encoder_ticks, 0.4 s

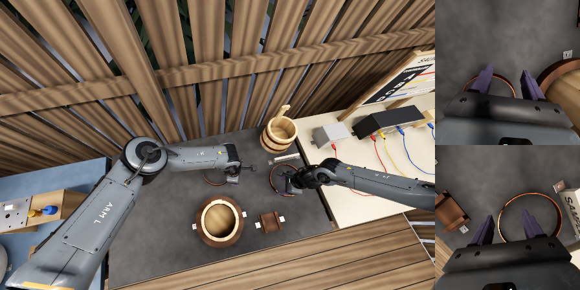R joints 71 55 -123 96 -33 -6 -134, 378 -309 864, 3 21 -98, 98 -18 0, 60. L joints 72 -7 -126 64 -42 2 -114, 417 -91 866, -3 -20 -98, -99 17 0, 60. Torso joints 678. Base. Head 0 66. Camera 220 1 1708, 41 0 -91, 0 -100 0
2857,2679,646,3139,1672,1975,519,60,2864,1966,619,2780,1571,2066,755,60,678,0,0,2048,2048,2799

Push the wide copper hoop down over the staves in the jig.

2857,2679,646,3138,1672,1976,519,60,2865,1965,619,2779,1571,2067,755,60,678,-12,-105,2109,2048,2799
